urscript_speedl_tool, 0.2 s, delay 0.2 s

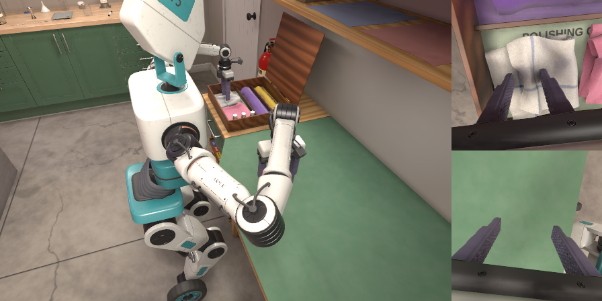R 156 660 600, 1 100 0, -98 1 -22, 89. L -7 791 1386, 1 100 -3, 36 -3 -93, 46. Base. Camera 812, -1 66 75, 100 1 0

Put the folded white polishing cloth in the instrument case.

speedl(in_tool([0.000, 0.000, 0.000, 0.00, 0.00, 0.00]), a=5) # right
rq_move(77) # right
speedl(in_tool([-0.008, 0.002, 0.000, -0.02, 0.02, -0.04]), a=5) # left
rq_move(163) # left
set_base([0.000, 0.000, 0.00])
